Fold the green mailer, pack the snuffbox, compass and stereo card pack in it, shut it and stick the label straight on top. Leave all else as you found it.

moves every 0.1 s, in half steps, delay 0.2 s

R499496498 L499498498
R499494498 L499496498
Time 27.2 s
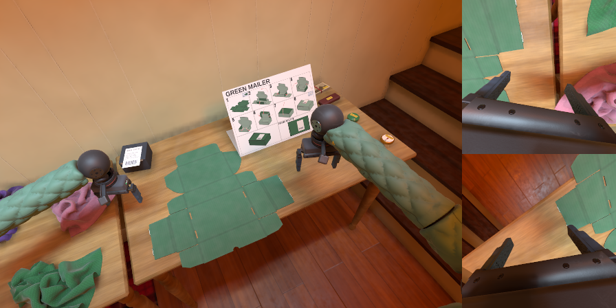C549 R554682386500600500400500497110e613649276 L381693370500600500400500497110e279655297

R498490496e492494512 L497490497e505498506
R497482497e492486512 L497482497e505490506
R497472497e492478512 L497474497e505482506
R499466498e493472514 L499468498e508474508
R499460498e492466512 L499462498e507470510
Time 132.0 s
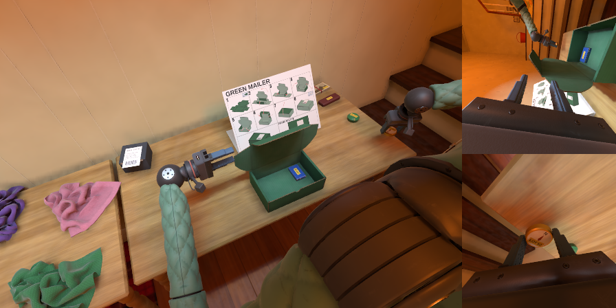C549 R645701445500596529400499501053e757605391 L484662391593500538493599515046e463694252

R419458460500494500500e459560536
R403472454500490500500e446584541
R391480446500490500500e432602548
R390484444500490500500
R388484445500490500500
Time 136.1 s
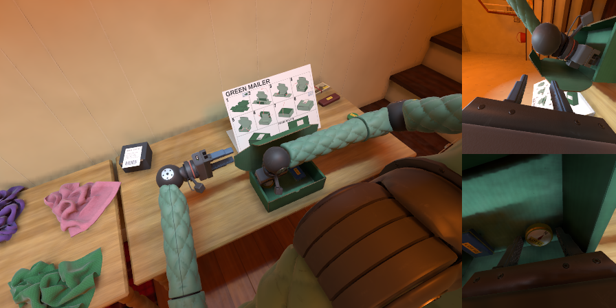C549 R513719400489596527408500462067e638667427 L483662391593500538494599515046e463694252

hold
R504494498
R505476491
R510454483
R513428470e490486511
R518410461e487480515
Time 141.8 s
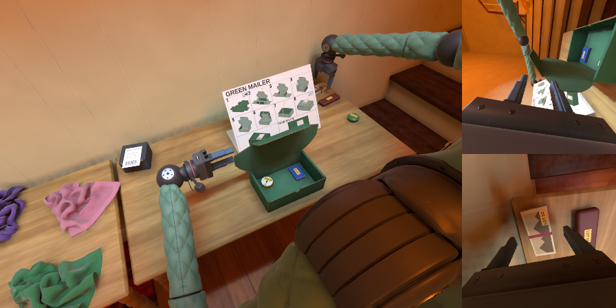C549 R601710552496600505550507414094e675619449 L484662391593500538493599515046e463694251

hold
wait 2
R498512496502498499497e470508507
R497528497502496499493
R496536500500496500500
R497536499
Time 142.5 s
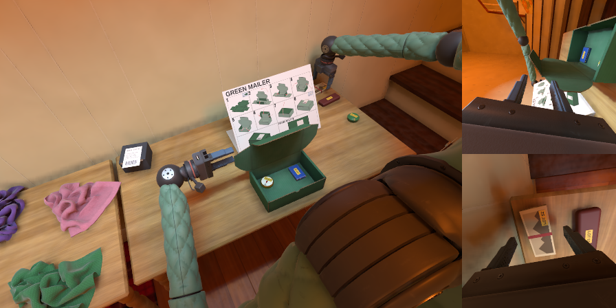C549 R600713552496600506551507414087e673619449 L484662391593500538493599515046e463693251

R500526500
R500516500
hold
R500498496500500500497
R503496497500500500465
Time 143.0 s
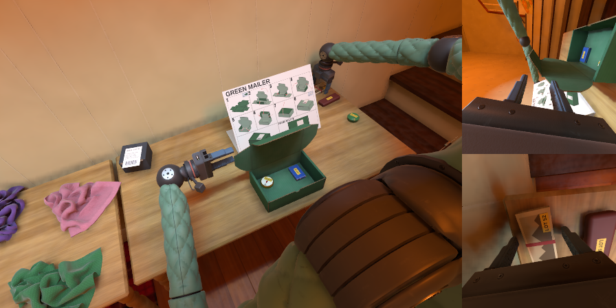C549 R600720552496600506552507415087e669623449 L484662391593500538493599515046e463693251

hold
hold
hold
R499498498
hold
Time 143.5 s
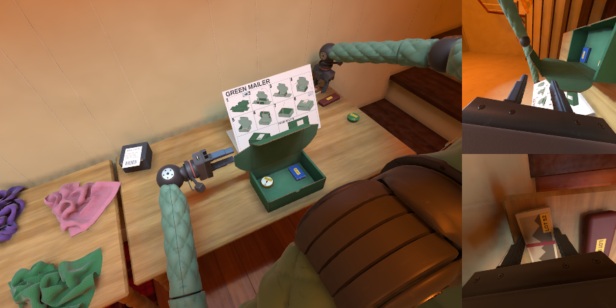C549 R600720552496600505552507415058e670623449 L484662391593500538493599515046e463693251

R499498498501500502493
R501498497501500502504
hold
R501498497500500500500
hold
hold
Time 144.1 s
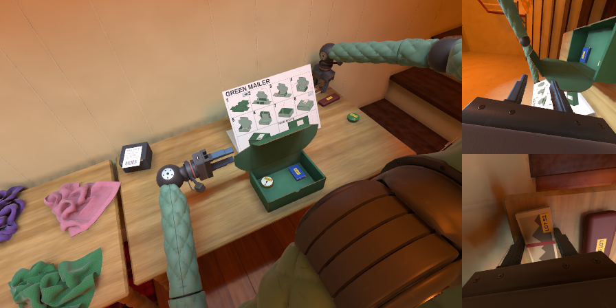C549 R600720552496600505552507415058e669623449 L484662391593500538493599515046e463693251

hold
R501486497
R501470497
R505444491
R509426481e526468504
R515412474e538460503
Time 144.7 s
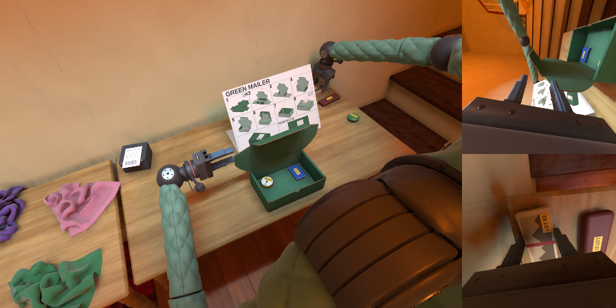C549 R600715551496600506552507415058e673621449 L484662391593500538493599515046e463694251

R516410467e544464496
R524420455e552470490
R530434440500502500500e563476483
R540454423500506500500e573480476
R547472409498506501500e581486466
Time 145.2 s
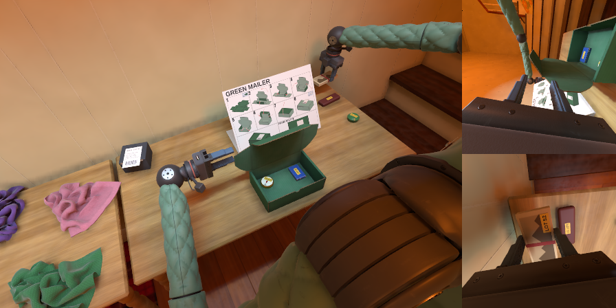C549 R607693539496600507551508414058e692610446 L484662391593500538493599515046e463693251

R551482398498506501500e583488461
R555486392498508501500e583486456
R553488393498508501500
R554488391497508499500
R554488391497506499500
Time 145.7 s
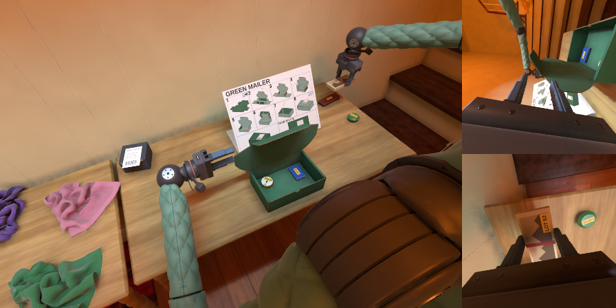C549 R619689516496600507545508411058e717604434 L484662391593500538493599515046e463694251

R555486392498506501500
R555488392498508501500
R553488393500508500500e564476443
R542490413e545476458
R530492439497504499500
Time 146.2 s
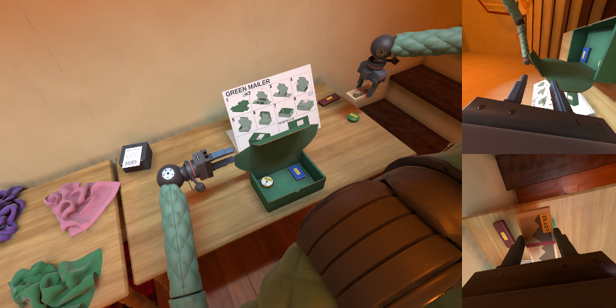C549 R634687488497600507540508409058e738599418 L484662391593501538493599515046e463693252

R512496468
hold
R499498498
hold
hold
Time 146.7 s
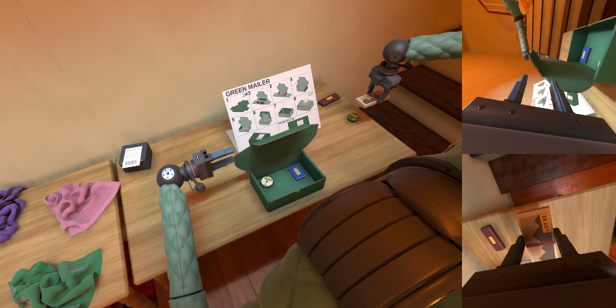C549 R638686481497600506538506408058e743596413 L484662391593500538493599515046e463693252

B497505500
B491515500
B484526500
B479536500
B474545500
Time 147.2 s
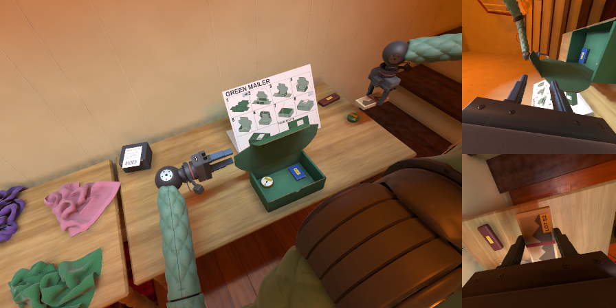C549 R635687476497600505538506408058e739596407 L481662387593501538493599515046e459693246

B471551500
B467556500
B467555500
B467556500
B469553500
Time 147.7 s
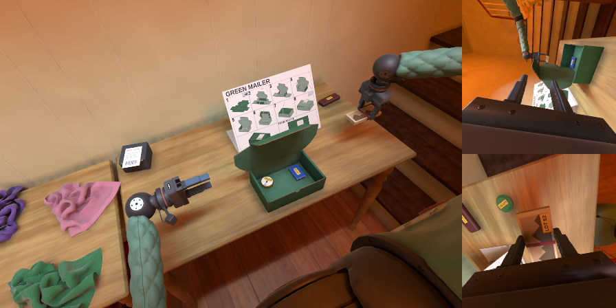C549 R616686449497600506538507408058e721596382 L461662360593500538494599515046e441693221

B472547500
B477539501
B482531501
B488521500
R504500500501500502500
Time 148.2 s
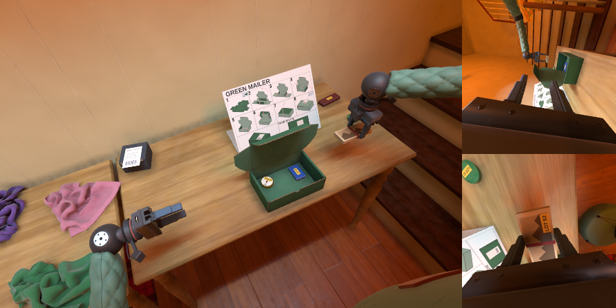C549 R599686428497600506538507408058e705596361 L445662338593500538494599515046e425693200

R504500500
hold
hold
hold
hold
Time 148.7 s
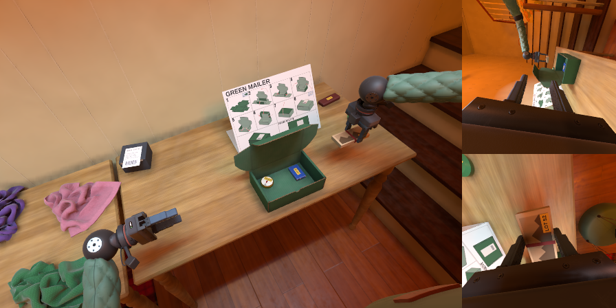C549 R599687427496600506538507408058e704596358 L445662338593501538493599515046e423694198

hold
hold
hold
R487496480 L516496517508506512500
R470492457 L533494536518514525500
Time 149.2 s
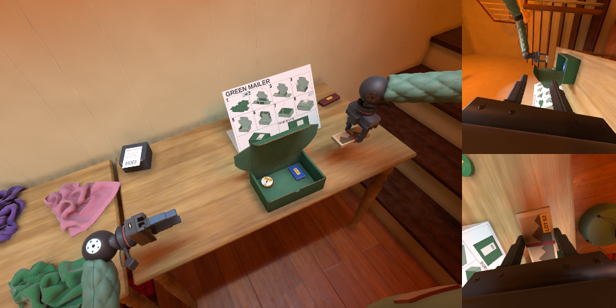C549 R599686426497600506538507408058e704596358 L444662337593500538493599515046e423693197

R449492431 L553492560529522540500
R434492416 L568494575537526549500
R422492412 L577492584540530556500
R416492419e458524538 L577492584540530556500
R408494427e443528549 L578490586541530558500
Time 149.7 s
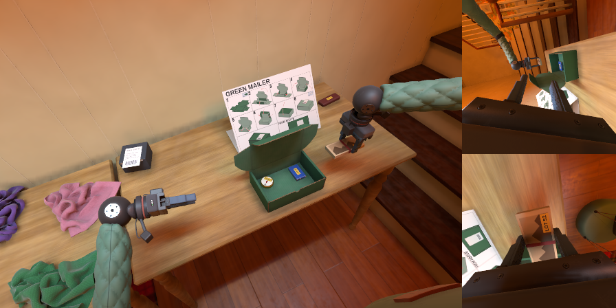C549 R585685409497600507538507408058e701599361 L459661354594528522465583544046e415691224

R402496438e429534558 L579490585540530556500
R392498445e417542563 L580488587541530558500
R393498451e409542562 L571492585541530558500
R390498448e403538563 L551498591543530557500
R390498450 L528506593541528554500
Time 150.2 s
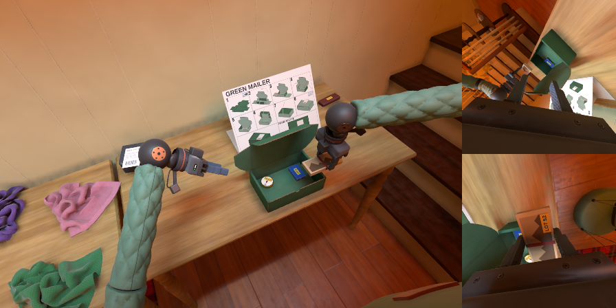C549 R559686393497600506538507408058e683608375 L480659378573567515451535580046e412681261

R395504457 L505512581533524544500
R409514468 L493510558523516531500
R433530493500500500500 L493504529514508518500
R456546515
R476562524
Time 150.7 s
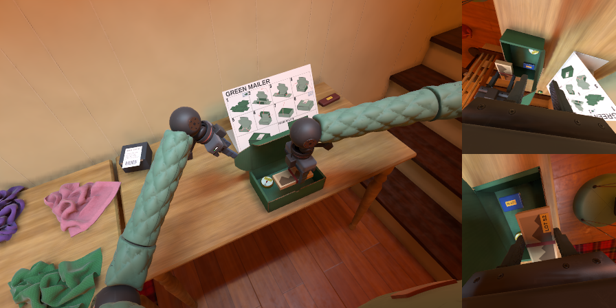C549 R533691385497600506538507408058e660618386 L483662397549584523462496593046e410670279

R486572524e470530502 L500498496
R494578516e476530500
R496580506
R498570501
R498550501
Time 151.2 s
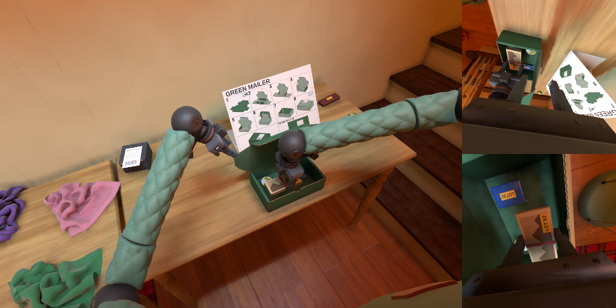C549 R530712390497600506538507408058e654626386 L483662397549584524462496592046e410670279

R499532498
R499520498500500500510
hold
R498500496
R499498498
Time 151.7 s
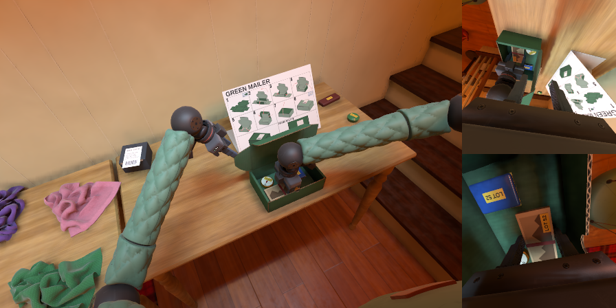C549 R530719390497600506538507408068e653630385 L483662397549584524462496592046e410670279

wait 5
R498496496
hold
hold
hold
R499476498
R499450498
R497420499 L498496496
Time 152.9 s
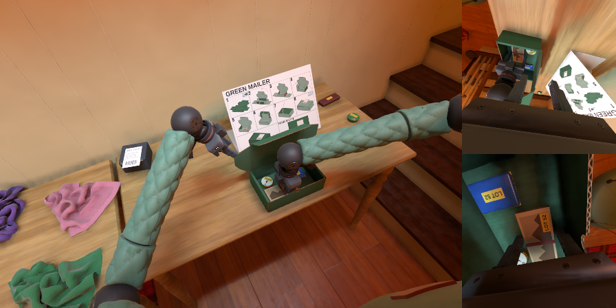C549 R529717390497600506538507408068e653630385 L483662397549584524462496592046e410670279

R502398495e505454515
R522400481
R546410471
R570426471497500503500
R589434482495500509500
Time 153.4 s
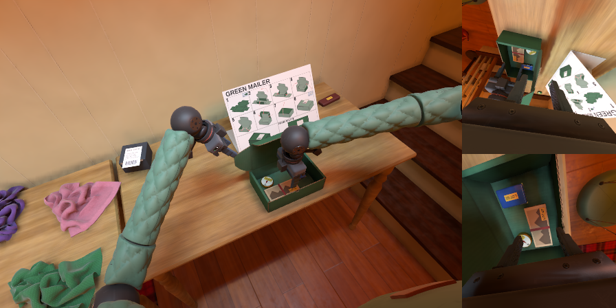C549 R534695387497600506538507408068e660619386 L482662397549584524462496592046e410670279

R599446506493498514500
R601450530491498519500
R593450546487498521500
R580446556488500523490
R564438570488500523500
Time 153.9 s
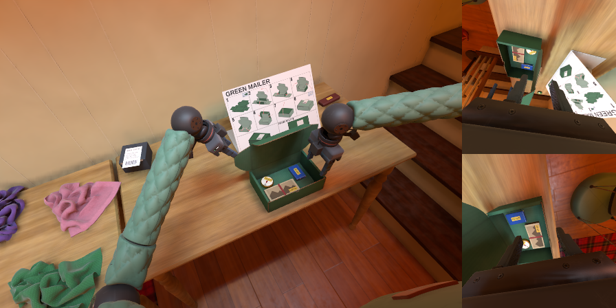C549 R559680391483599499538506408068e691605369 L483662397549584524462496592046e410670279

R548434579488498523488e537460470
R533432588488498523500
R520432594489500525496
R498454595489500525500
R479478590488498523500
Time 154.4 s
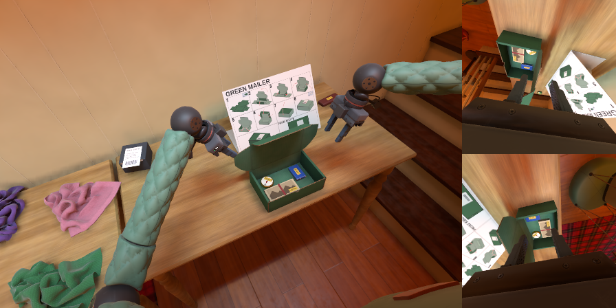C549 R571663414462592488538504408044e702595360 L482662397549584524462496592046e410670279

R468498576491498519500
R468508551495500513500
R478506525496500506500
R492498506499500503500
hold
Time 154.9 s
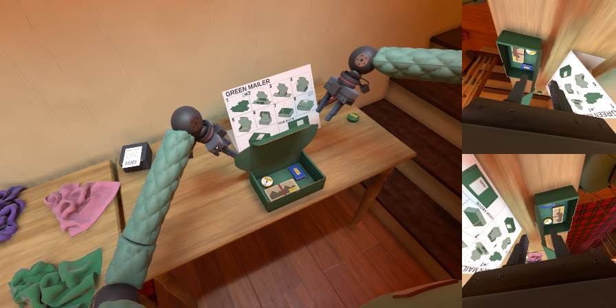C549 R565662431449584480539501408044e695601367 L483662397549584523462496592046e410670279

hold
hold
hold
hold
R497498497
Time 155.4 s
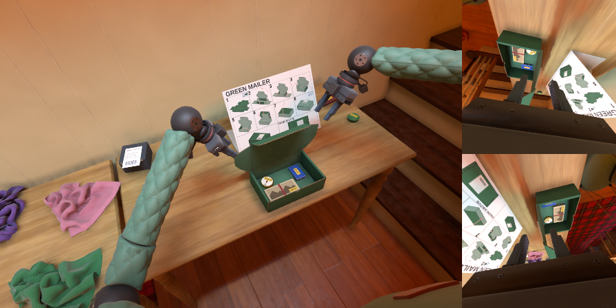C549 R565662431449584480538502408044e695601367 L483662397549584524462496592046e410670279

hold
hold
hold
R495506494 L506508499
R490516491502500499496 L512520503497500499494
R482528488e481512515 L520532506
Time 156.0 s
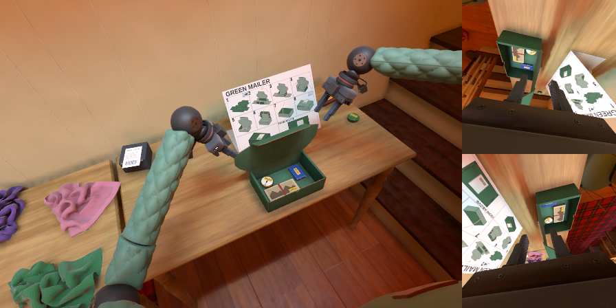C549 R565662431449584481538502408044e694601367 L483662397549584524462496592046e410671279

R476536486500500500488 L524536509497498499486
R475538487 L526538508
R477536488500500500496 L523534507502500499496
R482528488 L518528505
R485518491502500499472 L512518501500500500472
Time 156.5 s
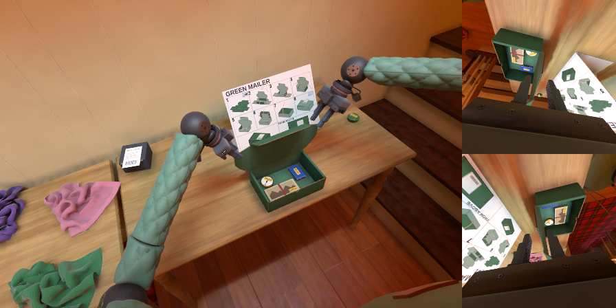C549 R560672429449584481539502408028e691604369 L489672399550584522461498592028e415674280

L506508499
hold
R498498496
hold
hold
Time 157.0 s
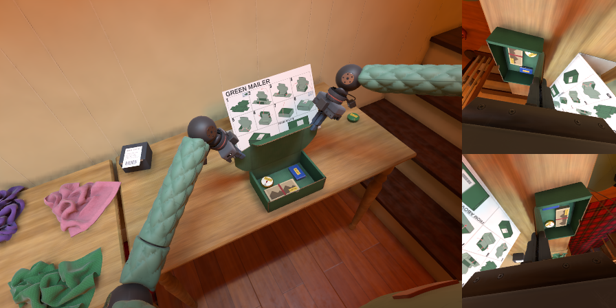C549 R558675428449584481538503408002e690606370 L491675400550584522462498592002e417675280

R498498496500502500500 L499500498500498500500
R499498492500514500500 L502500495502486499500
R499498487501530502500 L504500489502470499500e519524483
R500500480501548502500 L509500485502452499500e527536473
R500500476501562502500 L513500481502438499500e535542469
R499500474499566503500 L518500481502432499500e542544472
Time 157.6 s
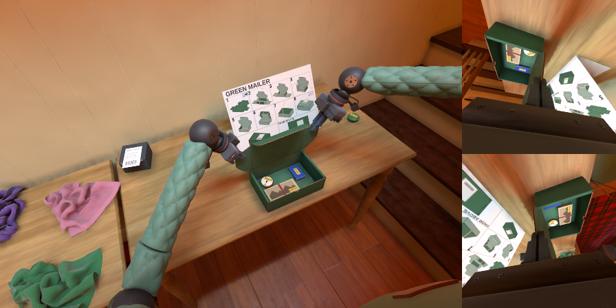C549 R558675426446584492519503402002e694604366 L492676399544584532444498583002e419679275

R498500475499566503500 L519500483501434497500e554542483
R495500478499564503500e506516489 L518500487501436497500
R491500480499562503500e497534493 L517500490501436497500
R489500481499562503500e488532503 L519500494501436497500
R487500480499564503500e481534511 L521500493501436497500
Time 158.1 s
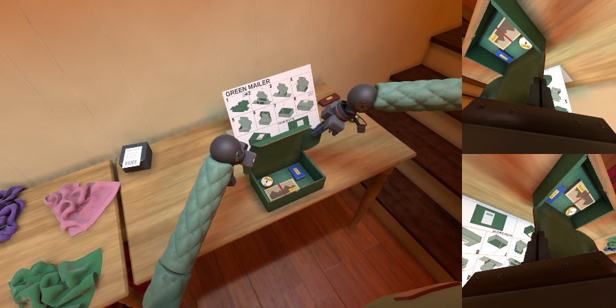C549 R558676421449582525460503408002e700605360 L496676395518582554407497536002e432690269

R485500481499568503500 L522500495501434497500
R483500481499568503500 L523500497501434497500
R482500484500568504500 L521500497503434497500
R482502484502562505500 L521502497505438498500
R489504481510548509500 L520506491513452501500
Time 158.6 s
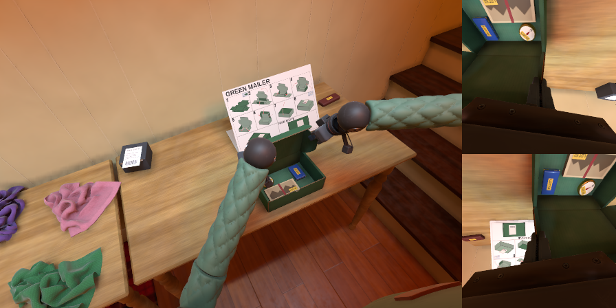C549 R555676416470581550415501448002e693615364 L501676394485581557403499476002e454699272

R499510474523526512500 L517510479524474505500
R508516468531510515500e515524474 L515516469531492510500e483516446
R511520465538502516500e524522465 L512520464538500516500e464514433
R513524466541498514500 L510524463540502517500e459514427
R513528466543496514500 L511530465543502518500e460512426
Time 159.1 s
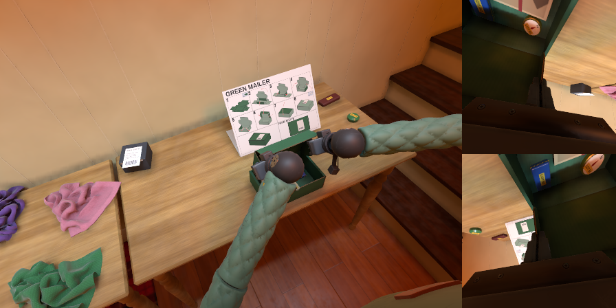C549 R555679410474564572405497469002e692625360 L506679389467565568411502455002e458703262

R513530470543496514500 L510532469544504520500
R512532473541498514500 L508532473542504521500
R509534476541498514500 L506534473541502519500
R508532479539498513500 L505534476540502517500e479502457
R507530482535500511500 L506532480536502517500e480498470
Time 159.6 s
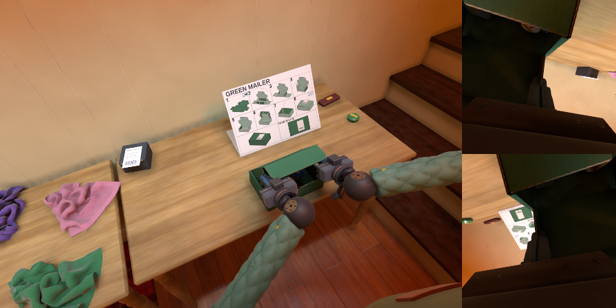C549 R558688403465527590407497464002e697635350 L508688382461528587409503458002e449706243

R505520487527500508500 L502524486527502512500
R500512491518500505500 L502514490517502508500
hold
L500500496503500501500
hold
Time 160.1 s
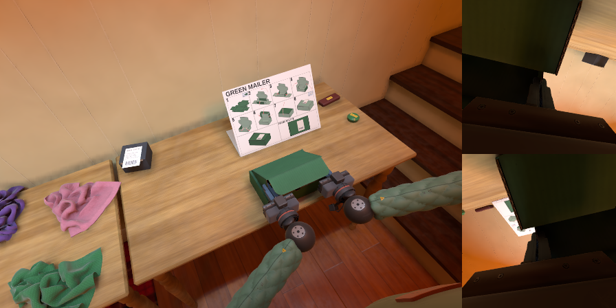C549 R560694400463505593407498463002e696643345 L509694379460506592408502460002e445705237

hold
hold
R499496498500500500526
hold
hold
hold
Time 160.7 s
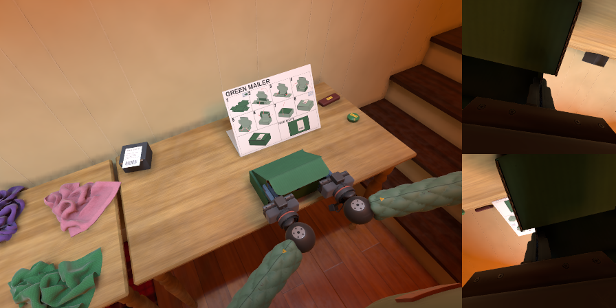C549 R560694400463505593407498463002e696643345 L509694379460505592408502460002e445705237

hold
hold
R503496488
R510496469e508492499
R520492452497500497500
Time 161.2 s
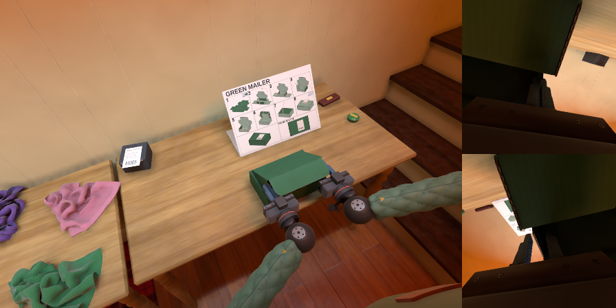C549 R560693399463505593407498463028e696643345 L509694379460505592408502460002e445705237

R529486443491498495500
R539478454479492487500
R543468488463486477500
R542460510453484468500
R535462515454482470500
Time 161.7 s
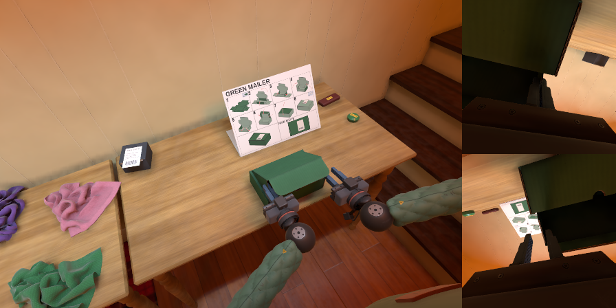C549 R570689390459529587410502457028e706628342 L509694379460505592408502460002e445705237

R526466515458482475500
R523468516461482476500
R516472517463480477507
R505476517466478478500
R497478519467476480500
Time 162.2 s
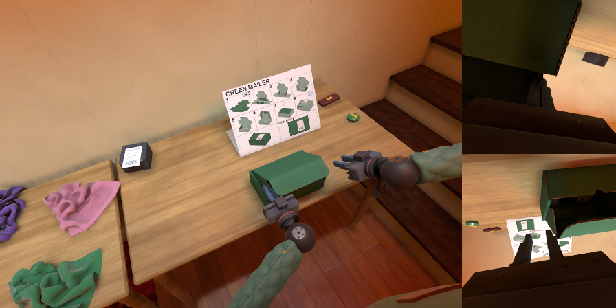C549 R576681394457563565418504442029e715603341 L509694379461505592408501460002e445705237

R492480517468474482510
R485482520466470482500
R472484521467466484500e471502543
R466486522468462486500e459506555
R460486524465458485511
